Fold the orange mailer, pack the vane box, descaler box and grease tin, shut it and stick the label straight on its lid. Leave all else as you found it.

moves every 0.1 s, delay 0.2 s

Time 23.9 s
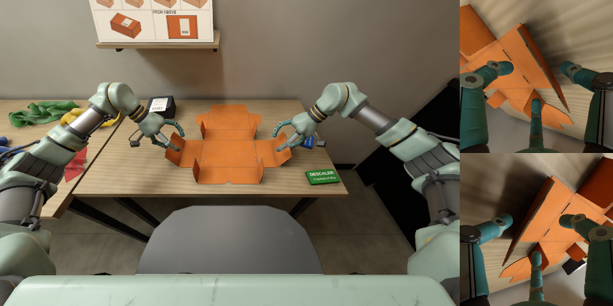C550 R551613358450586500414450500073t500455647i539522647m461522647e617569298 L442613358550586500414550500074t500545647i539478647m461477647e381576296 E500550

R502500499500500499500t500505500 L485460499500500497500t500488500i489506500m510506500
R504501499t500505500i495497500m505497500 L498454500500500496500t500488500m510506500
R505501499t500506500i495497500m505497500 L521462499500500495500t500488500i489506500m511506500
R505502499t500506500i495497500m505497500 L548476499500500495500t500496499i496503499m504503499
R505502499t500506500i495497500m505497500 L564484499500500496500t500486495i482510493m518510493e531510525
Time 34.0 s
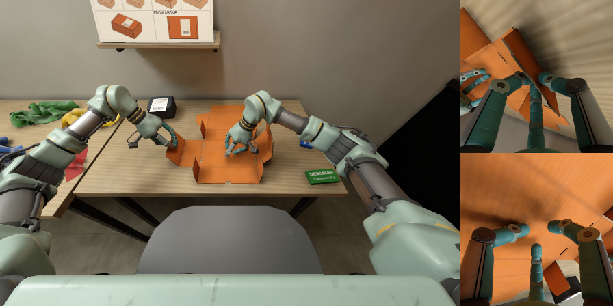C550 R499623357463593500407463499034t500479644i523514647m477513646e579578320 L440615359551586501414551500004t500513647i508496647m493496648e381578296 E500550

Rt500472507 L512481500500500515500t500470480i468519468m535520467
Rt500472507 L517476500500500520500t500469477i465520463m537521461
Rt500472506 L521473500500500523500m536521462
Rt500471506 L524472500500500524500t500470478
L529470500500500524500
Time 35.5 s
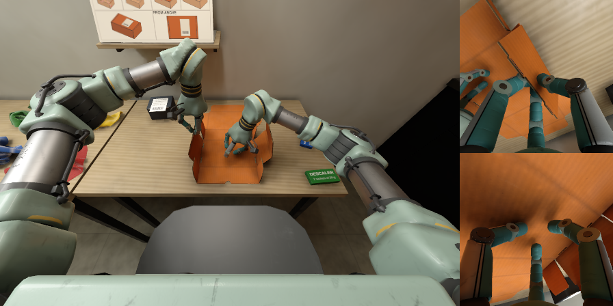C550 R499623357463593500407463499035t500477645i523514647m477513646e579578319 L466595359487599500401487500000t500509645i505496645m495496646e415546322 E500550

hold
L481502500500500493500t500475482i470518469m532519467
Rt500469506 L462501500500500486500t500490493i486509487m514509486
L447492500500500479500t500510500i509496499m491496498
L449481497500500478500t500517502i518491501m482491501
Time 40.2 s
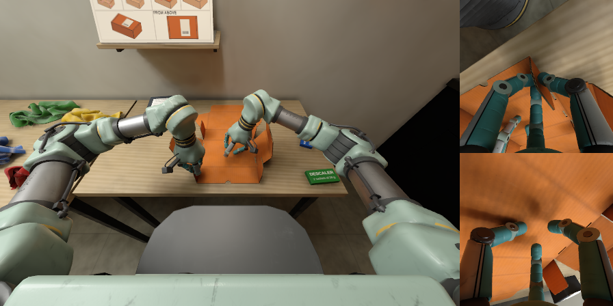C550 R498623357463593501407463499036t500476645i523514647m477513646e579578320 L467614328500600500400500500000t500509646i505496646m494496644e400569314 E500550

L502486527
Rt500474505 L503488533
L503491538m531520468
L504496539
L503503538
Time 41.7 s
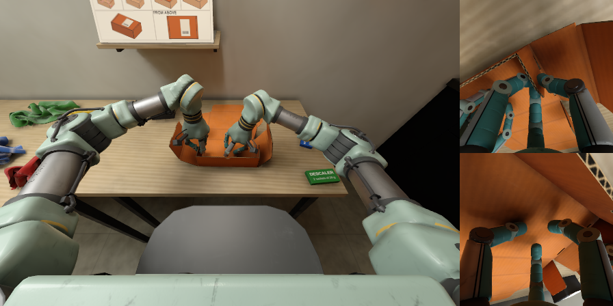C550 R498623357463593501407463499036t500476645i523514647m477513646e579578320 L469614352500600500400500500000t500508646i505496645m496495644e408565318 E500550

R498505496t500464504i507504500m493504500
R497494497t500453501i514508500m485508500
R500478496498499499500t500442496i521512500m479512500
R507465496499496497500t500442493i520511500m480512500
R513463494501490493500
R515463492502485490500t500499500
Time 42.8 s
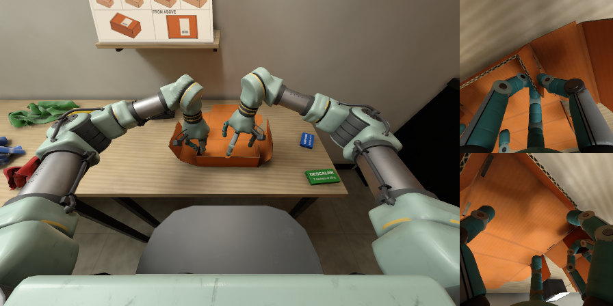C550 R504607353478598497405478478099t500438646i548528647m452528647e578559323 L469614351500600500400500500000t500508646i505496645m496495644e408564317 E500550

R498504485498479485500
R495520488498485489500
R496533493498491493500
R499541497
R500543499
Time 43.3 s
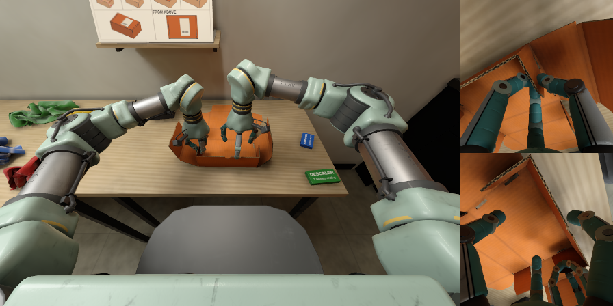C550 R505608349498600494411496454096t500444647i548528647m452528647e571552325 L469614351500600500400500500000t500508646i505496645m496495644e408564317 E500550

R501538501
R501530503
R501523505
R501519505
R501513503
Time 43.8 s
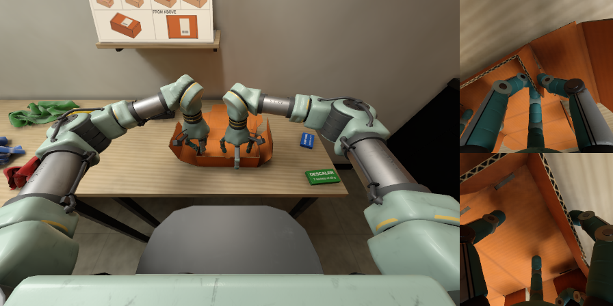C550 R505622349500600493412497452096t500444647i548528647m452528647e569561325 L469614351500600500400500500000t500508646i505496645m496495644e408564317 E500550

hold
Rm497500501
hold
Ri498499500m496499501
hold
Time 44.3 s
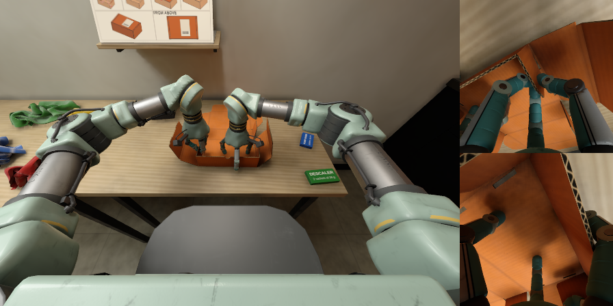C550 R505624351499600494412497452096t500444646i550529646m454529646e569562326 L469614352500600500400500500000t500508646i505496645m496495644e408565318 E500550

Rm495499501 Lt500477485i473516476m525516478
Ri498499500 L500502499t500492496i490506494m510506494
Rm494499501 L500498499t500501500i501500500m499500500
L500481499t500502500i501499500m498499500
Ri498499501m493499502 L500464501500501500500t500503499i502499499m497499499
L499458511501507499500t500503499i502499499m497499499
Rm492499501 L498464523503513498500t500512500i511494500m489495501
Ri497498501 L496475533504518497500t500520501i519490501m481490502
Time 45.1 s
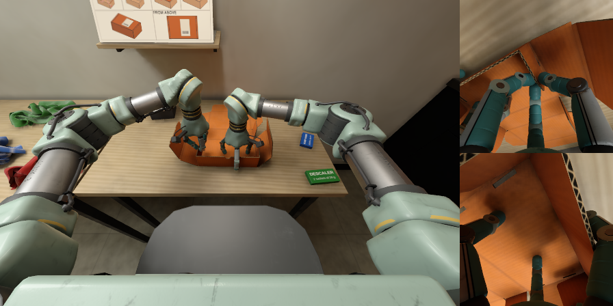C550 R505624351499600495413497452096t500444647i550529646m454528646e570562326 L469607353501600501400501501006t500512646i508494645m492493644e408559319 E500550

Ri497498501m491499501 L495481539505521496500t500525500i525487501m475487502
L495484543505522497500t500527500i526486501m473486501
Ri497498501m490499501 L496487546505521498500t500522500i522488500m478488501
L498494552504518501500
Ri497498500m489499500 L500501558504515503500
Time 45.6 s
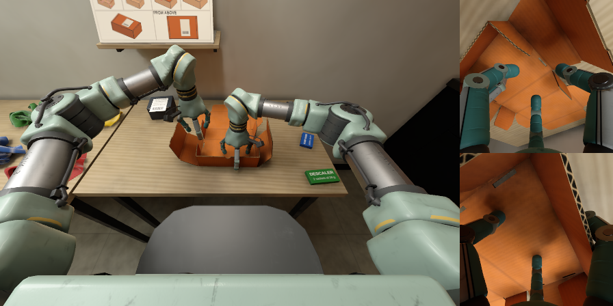C550 R505624351499600495413496451095t500444647i549528647m454528647e570562326 L467599367505600505404504527074t500547647i538478647m462478647e410552321 E500550

L502506561503513505500i503498500
Rm488499500 L502508561503511506500
L502506547502508505500
Rm488500500 L501504528502505503500
Rm487500500 L500501512
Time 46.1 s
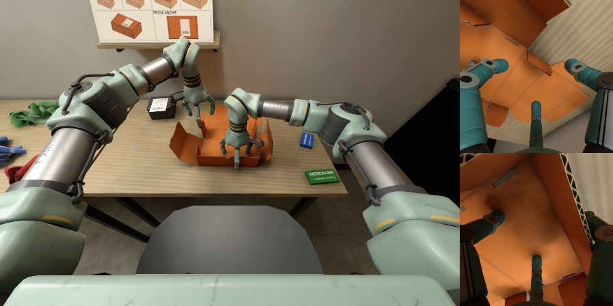C550 R505624350499600495413496451094t500444647i548528647m453528646e569562326 L467600389502600507410498544088t500552647i545474647m455474647e429548326 E500550

hold
hold
Ri499499500
hold
hold
hold
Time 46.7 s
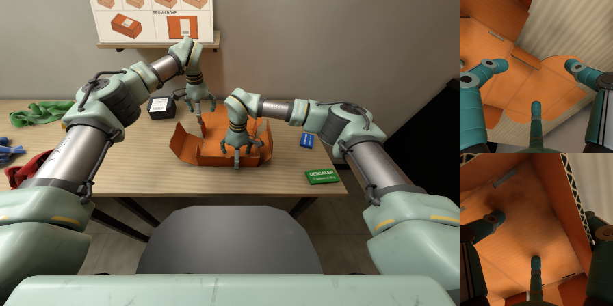C550 R505624350499600495413497451097t500444647i548528646m450528646e569562326 L467601392501600509411497546088t500552647i545474647m455474647e432547326 E500550

Ri499499501 L499500499
Rm491501501
hold
Rm492501501
Rm493501501 L500500500
Rt500502500i496498500m500500501
Rt500506500i492495500m508497500
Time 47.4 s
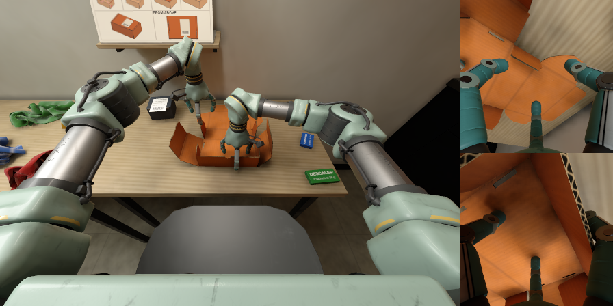C550 R505624351499600495413496451098t500444647i549529647m449528647e570562326 L467601392501600509411497545088t500552647i545474647m455474647e431548326 E500550

L500504500
R501509500494500499500m508496500 L500515500499501501500
R501508500491500499500 L500527500498502501500
R501507499489500499500 L501535500497503501500
R501507499489500499500t500503500i498499500m505496500 L501535500497503500500
Rt500502500i499500500m503497501 L500524500
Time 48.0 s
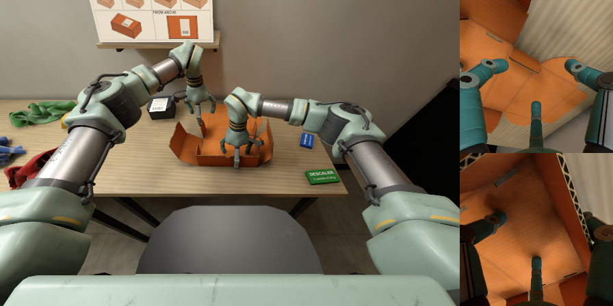C550 R505624351499600491412495452092t500446646i545526647m451529646e568561326 L467605392500600508412497547088t500552647i545474647m455474647e433551326 E500550

Rt500501500i500501500m502498501 L500513499
Rt500500501i500501500
Ri501500500m501499501
Ri501500500
Rt500499500m500499501
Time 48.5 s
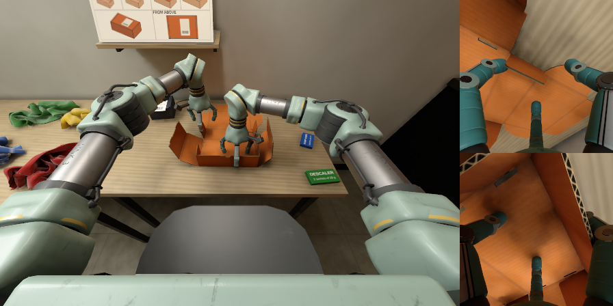C550 R505623351499599486412493453094t500446646i547527646m451529646e567561326 L467613392500600505413498549088t500552647i545474647m455474647e434554326 E500550

Lt500483500i513493500m514508500
R502509497496500500500m500500501 Lt500482503i513492500m511507503
Lt500485504i521488496m518511498
Lt500484502i521488494m520512495
Rt500499501 Lt500480499i520488492m520511494
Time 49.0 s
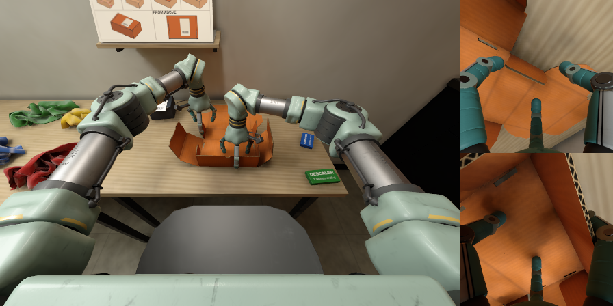C550 R505623351499599486412492453095t500445646i549528646m451528646e567561326 L467613392500600505413498549080t500538648i556468647m464479648e434554326 E500550

Lt500478497i518490492m519511492
Lt500479495i514492493m518510490
Lt500486496i511494494m517510489
Li509495495m516509487
Lt500492496i507496495m515509486
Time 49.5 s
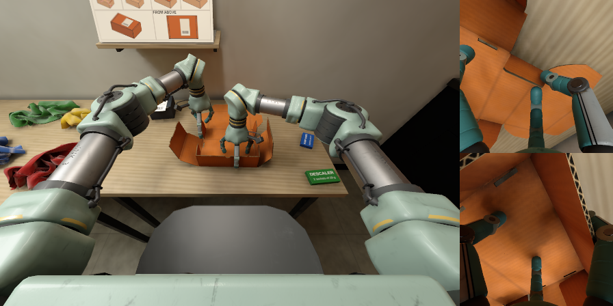C550 R505623351499599485412492453095t500445646i549528646m451528646e567561326 L467613392500600505413498549060t500510647i583452637m493496638e434554326 E500550

Lt500487494i506496496m514510487
Lt500483491i506497496
Lt500479488i506497496
Lt500476485i505497496
Lt500474482i503498497
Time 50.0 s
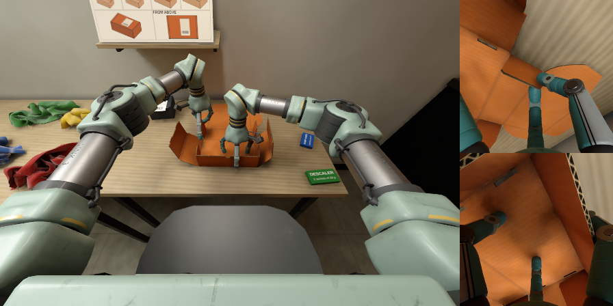C550 R505623351499599485412492453095t500445646i549528646m451528646e567561326 L467613392500600506413498549066t500508647i594446630m496495636e434554326 E500550

hold
hold
hold
L501497494499498500500
L502493490497496500500
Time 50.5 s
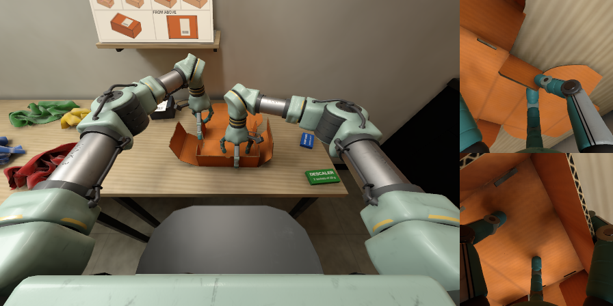C550 R505623351499599485412492453095t500445646i549528646m451528646e567561326 L467613392500600506413497548068t500505646i597444627m496491636e434554326 E500550

L502489484496493500500
L503487479495491500500
L503487473494490500500
L503488468492489500500
L504491464491491500500
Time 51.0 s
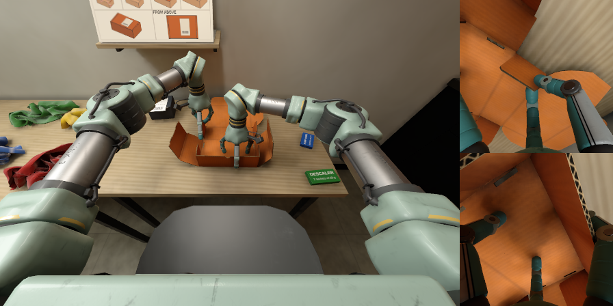C550 R505623351499599485412492453095t500445646i549528646m452529646e567561325 L467610388500600503409499542068t500504645i597444628m497490636e431552325 E500550

L504495462490494500500
L504500463491496500500e487508497
L503505464492498499500e484511496
L502508467494499499500e484513496
L501511469e485513497
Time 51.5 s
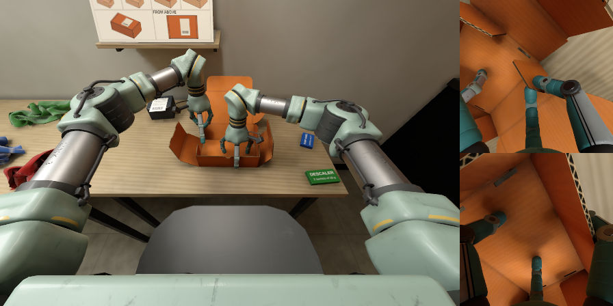C550 R505624351499599485412492453095t500445646i549528646m452529646e567561326 L468608376499600493406502533068t500502644i597444628m497489637e425553324 E500550

L501513473e486514496
L501513477e488514496
L501512483504501500500
L501510488511501500500
L501508492516501500500
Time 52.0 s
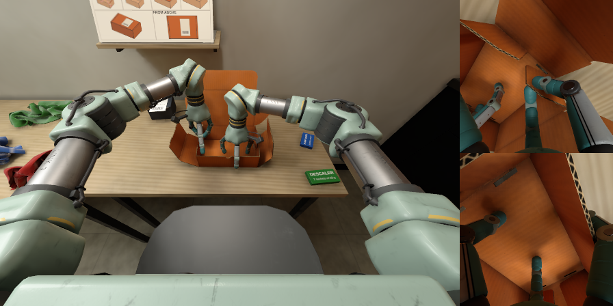C550 R505624351499599485412492452095t500445646i549528646m452529646e567561326 L468613366500599490405503532068t500501643i597444628m497488637e418557322 E500550

L501507495519500499500t500504502
L501506497515500499500t500505501i501499499
Lt500504500
Rt500501500i499500500m501499501 Lt500496495i499500501
Lt500489492i495502504
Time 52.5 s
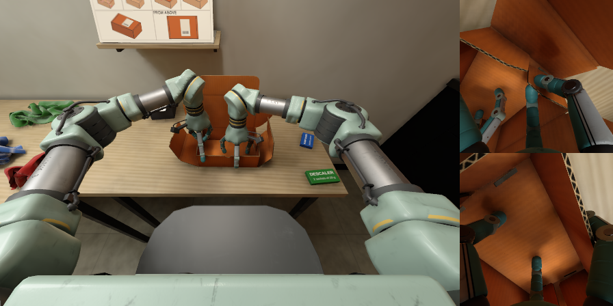C550 R505623351499599485412492452095t500445646i548527646m452528646e567561326 L469615364500600508406498533071t500509646i600443625m498494636e411562320 E500550

Lt500481488i494502506
hold
Rt500499501
Rt500501501i498499500 L500504500
R502508497m501498501 Lt500492500i497502503
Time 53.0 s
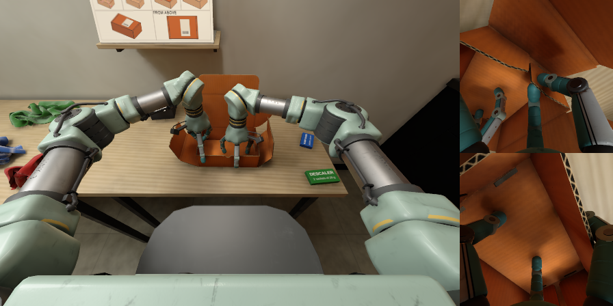C550 R505624351499599485412492453095t500446646i548527646m452529646e567561326 L469614364501600508406498533071t500509645i600443625m499494635e411562320 E500550

R502492496t500500501i500500501m500499501 Lt500487498i495503505
R502470495t500498500i502502500m498500501 Lt500484496
R501448495t500495500i504503500m497501501 Lt500478489i494503505
R500431496t500495500i504502500 Lt500477485i494503505
R500434496501505503500 Lt500481488i495502504
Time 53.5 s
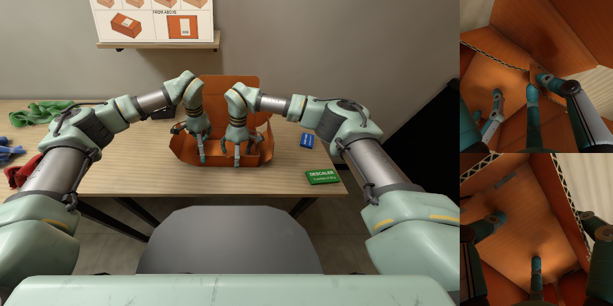C550 R505618350500599483412492453098t500444646i549528647m450529647e567557326 L469614364501600508406498533069t500506648i597444627m498491636e410561319 E500550

R501444498504512506500
R502454500507518509500e524492495
R503459501508522510500
R504461502509523511500
R506462503508523511500
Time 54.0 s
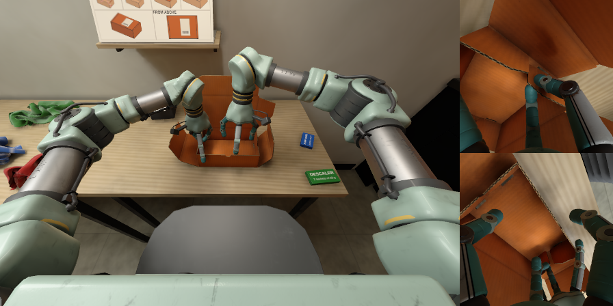C550 R505597350490599489407487466103t500440647i551529647m449530647e573548325 L469615364501600508406498533067t500504647i595445629m498490636e411562319 E500550

R521465510505522513500
R539470517501521516500
R557478522497518518500
R567487520496515520500
R572499514497510521500
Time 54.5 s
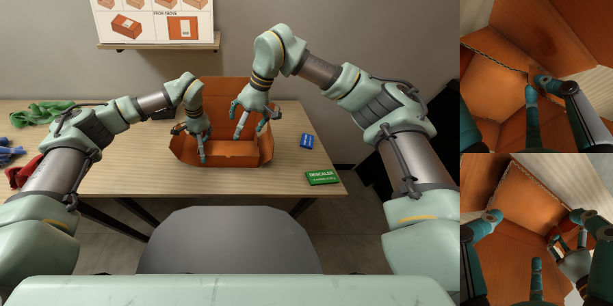C550 R514585354471596500404471493103t500440647i551529647m449530647e588550320 L469615364501600508406498533067t500504647i595445629m498490636e411562319 E500550

R574512507499506521500
R575521501500502521500
R574525499501501521500
R558520498501500516500
R536512498500500510500
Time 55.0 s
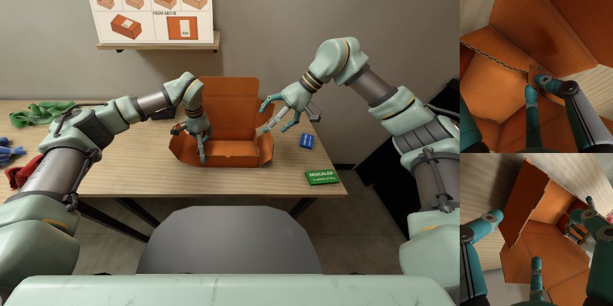C550 R540588358446584501416446501103t500440647i551529647m449530647e612562305 L468615364501600508406498533067t500504647i595445629m498490636e410562319 E500550

hold
hold
hold
hold
hold
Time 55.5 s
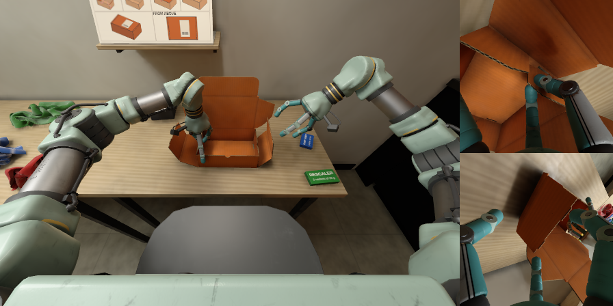C550 R549591358439579501421439501103t500440647i551529647m449530647e618566299 L468615364501600508406498533067t500504647i595446629m498490636e410562319 E500550

hold
R498499500
R497499500
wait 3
Rt500505500i498499500m502499500
Rt500513500i491495500m509495500
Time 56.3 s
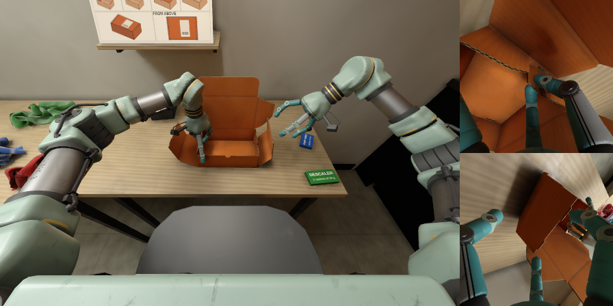C550 R549591358439579501421439502103t500440647i551529647m449530647e617566299 L468615364501600508406498533067t500504647i595446629m498490636e410562319 E500550

Rt500513500i490494500m510494500
Ri490494500m510494500
Ri496498500m504498500
Ri498499500m502499500
Rt500511498i486492497m514492497
Rt500502500i496498500m504498500
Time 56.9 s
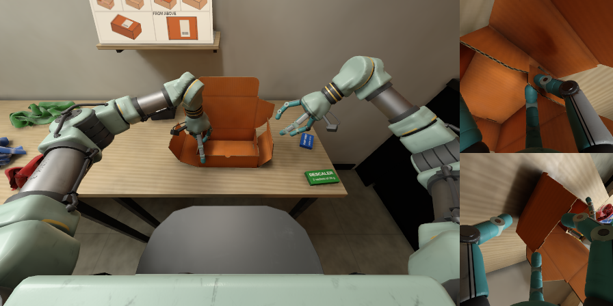C550 R549591358439579501421439502078t500454647i541523647m459523647e617566299 L468615364501600508406498533067t500504647i595446629m498490636e410562319 E500550

Rt500499500i501500500m499500500
R498504500500500504500m494503501
R497511500501500509500i504502500
R496519500501500513500
R494524500501500515500
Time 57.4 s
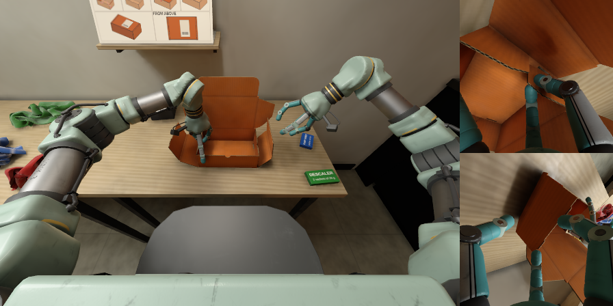C550 R548591358437578501422437501072t500456646i538522646m462522647e617567298 L468615364501600508406498533067t500504647i595446629m498490636e410562319 E500550

R484526500500500514500
R472527500500500511500
R463525500500500506500
R459522500500500500500
R460516500500500493500
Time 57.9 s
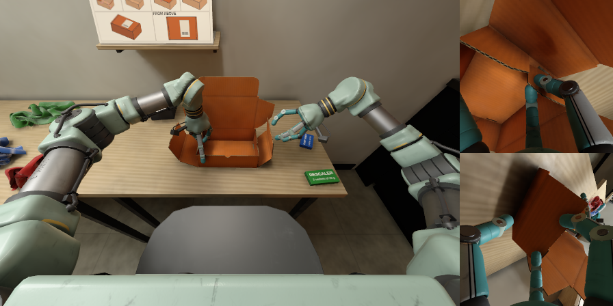C550 R543601359425566501434425501074t500455646i539522646m461522647e615578296 L468615364501600508406498533067t500504647i595446629m498490636e410562319 E500550

R461511500500500485500
R464505500500500479500
R467503500500501475500
R470502500500501474500
R474502500500501473500
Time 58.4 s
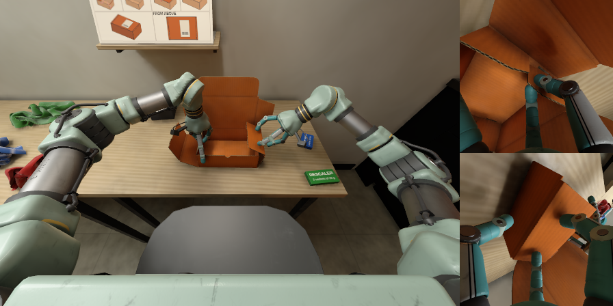C550 R529607359435576501424435501074t500455646i539522646m461523646e607577305 L468615364501600508406498533067t500504647i595446629m498490636e410562319 E500550

R477504500499500473500
R479505500499500473500m501500500
R483509500499500473500i500500501
R487511500500500473500
R491514499500500473500
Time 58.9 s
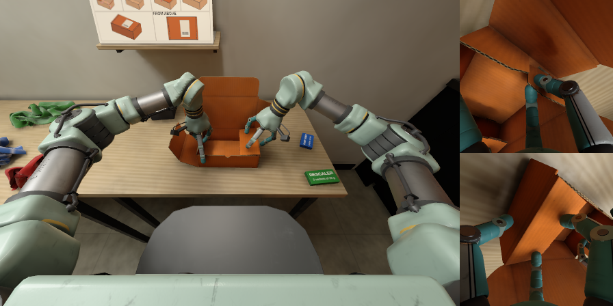C550 R520609359465594500406465502074t500455646i539522646m461523646e593565316 L469615364501600509406498533067t500504647i595446629m498490636e410562319 E500550

R494514499500500473500i499500500
R497511500500500479500
R498506500
hold
Rm499500500
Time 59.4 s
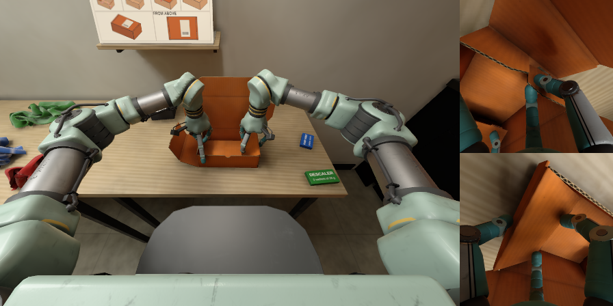C550 R518614359497600500400497502074t500455646i539523647m461523646e580557323 L469615364501600508406498533067t500504647i595445629m498490636e411562319 E500550

hold
Rm499499500
Rt500502500i498498499m502498500
R501500499t500511500i491494500m509494500
R502500499t500512500i490494500m510494500
R503500499t500499500i490494500m510494500
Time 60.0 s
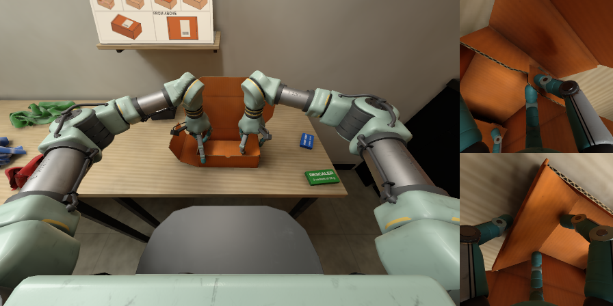C550 R518614359500600500400500502073t500456647i538523646m461522646e579557323 L469615364501600508406498533067t500504647i595445629m498490636e410562319 E500550

R503500499i490493500m510494500
R503500499i490493500m510494500
R504500499i490493500m510493500
R505500499i489493500m511493500
R505500499i488493500m511493500
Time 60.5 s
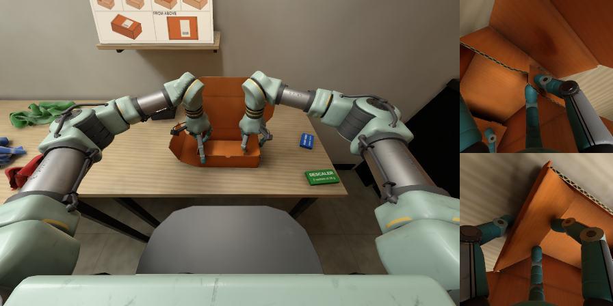C550 R519615359500600500400500502052t500456647i524515647m475515647e580557323 L469615364501600508406498533067t500504647i595445629m498490636e411562319 E500550

R505500499t500505499i495496497m505497497
R505499499t500521495i480488487m520488487
R504499500t500534489i469481474m531482475
R504499500t500534486i467480470m532481471
R502499499i475486478m524487479
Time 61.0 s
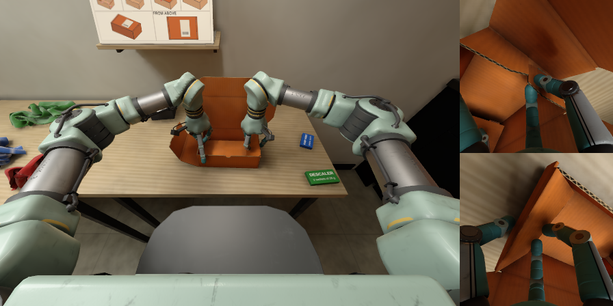C550 R521615359500600500400500502019t500465645i507506642m493505641e581557322 L469615364501600508406498533067t500504647i595445629m498490636e410562319 E500550

R502498499t500528487i473487478m526487479
R502498499i473486478
R503498499i473486477
R503499499t500527487i472485475m527486477
R504499499i471485474m528485475
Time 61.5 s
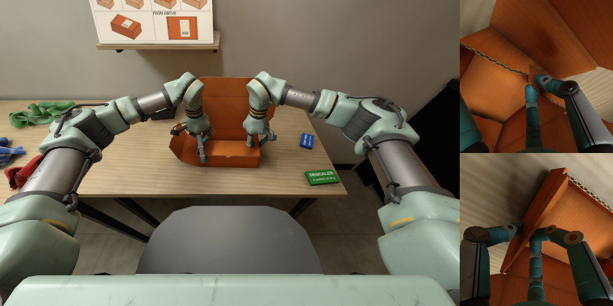C550 R522615359499600500400499502008t500473644i505501641m496501640e582557322 L469615364501600508406498533067t500504647i595445629m498490636e410562319 E500550

R504499499
R505499499t500526486
R504500499i470484473m529484474
R504501500t500526486i470483472
hold
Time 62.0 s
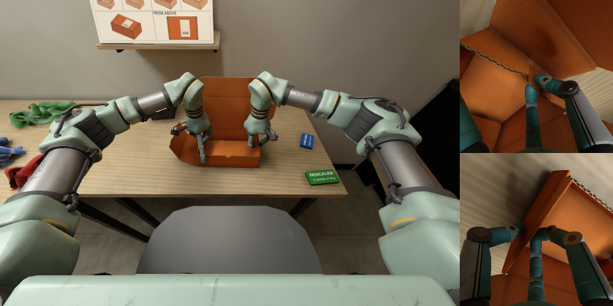C550 R523615359499600500400499502007t500476644i505502642m496502641e584557321 L469615364501600508406498533067t500504647i595445629m498490636e411562319 E500550

R502500500i469483471m530484472
hold
hold
Rt500525486
L499503500501500500500t500500499i502499499m508508493
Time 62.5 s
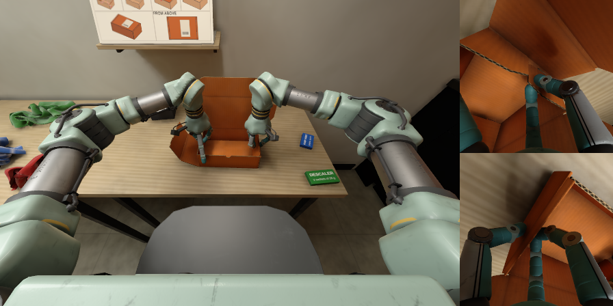C550 R523615359499600500400499502006t500477644i505502642m496501642e584557321 L469615364501600509406498533067t500504647i595445629m498490636e411562319 E500550

L499503501497500501500t500500499i501500500m501502499
L499502501492500501500t500501500i499501501m499499500
Rm530484472 L500501502489500501500t500501499m497498501
R501500499 L500495501489500500500t500502500m496498502
L500480501492500500500t500508500i495503505m489496504
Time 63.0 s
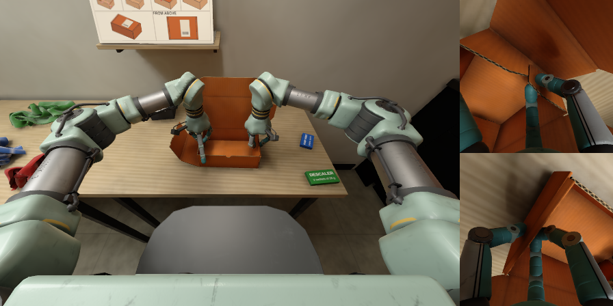C550 R523615359499600500400499502006t500477643i505501642m496501642e584557321 L468616364500600504405499533071t500507647i597443627m498489636e413561320 E500550

L500464500t500524500i484509513m474490508
L500453499t500530500i482511515m468488508
L502454498500499498500t500530500i483510512m473490506
L506467496499496492500t500522499i489507507m483494502
L511481494499492486500i493504504m491498501
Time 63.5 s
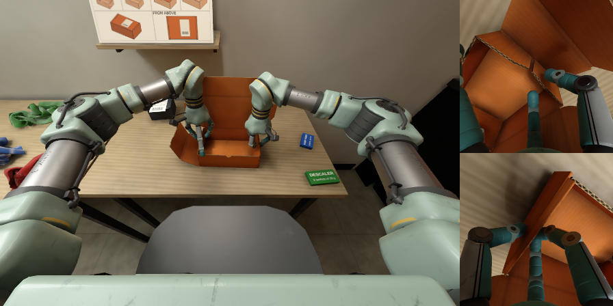C550 R524615359499600500400499502006t500477643i505501643m496501642e584557321 L468607364500600495406502533092t500532647i581453641m471479645e415553321 E500550

L514491493498489482500
Rt500525486 L515495493498488480500t500501500i497502501
L515495493498488480500i498501501e487533492
L516496493498488480500
L516496493498488480500
